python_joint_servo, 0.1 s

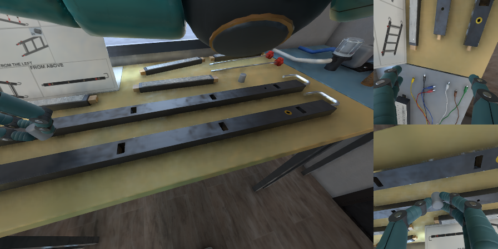R joints 77 -11 -59 71 36 -102 1, 390 201 72, 29 -3 -96, 14 99 1, 13, tips 0 -15 145, 12 15 146, -12 16 147. L joints 46 101 -42 108 89 -69 31, 428 478 162, 21 6 -98, -97 -9 -21, 126, tips 0 75 145, 12 -74 147, -12 -74 147. Torso joints 472. Base. Head -15 48. Camera 184 -20 241, 65 -17 -74, -26 -97 0
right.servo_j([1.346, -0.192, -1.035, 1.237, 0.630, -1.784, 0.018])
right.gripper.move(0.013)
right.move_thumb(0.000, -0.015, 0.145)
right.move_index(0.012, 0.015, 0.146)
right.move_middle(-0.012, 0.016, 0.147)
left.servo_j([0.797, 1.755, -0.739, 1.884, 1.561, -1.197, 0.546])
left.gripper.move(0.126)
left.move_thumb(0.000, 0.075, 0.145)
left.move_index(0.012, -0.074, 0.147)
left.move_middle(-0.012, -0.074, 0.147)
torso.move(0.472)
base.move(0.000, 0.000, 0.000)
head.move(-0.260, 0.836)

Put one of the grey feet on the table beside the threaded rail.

right.servo_j([1.378, -0.208, -1.086, 1.229, 0.685, -1.759, 0.072])
right.gripper.move(0.000)
right.move_thumb(0.000, -0.004, 0.141)
right.move_index(0.012, 0.006, 0.143)
right.move_middle(-0.012, 0.006, 0.143)
left.servo_j([0.798, 1.754, -0.738, 1.884, 1.560, -1.198, 0.547])
